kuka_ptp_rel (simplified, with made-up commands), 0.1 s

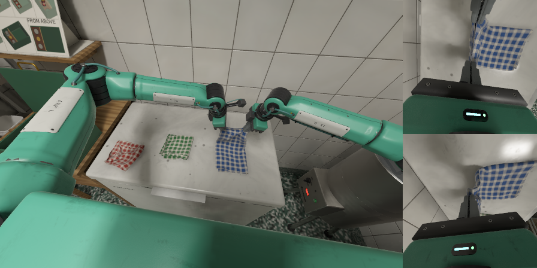R joints 74 42 -85 105 -105 69 148, 601 -125 130, 18 27 -95, -98 -5 -20, 2. L joints 87 22 -101 98 -104 62 -9, 594 -23 131, 20 -25 -95, -98 -4 -20, 2. Torso joints 721. Base. Head 9 52. Camera 131 10 655, 61 9 -79, 15 -99 0

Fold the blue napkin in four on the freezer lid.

R: PTP_REL {A1 -0.46, A2 0.83, A3 -0.17, A4 1.86, A5 -1.38, A6 -0.45, A7 0.91}
R: GRIP(2.9)
L: PTP_REL {A1 -0.05, A2 0.03, A3 -0.43, A4 1.71, A5 -1.89, A6 0.22, A7 2.33}
L: GRIP(2.9)
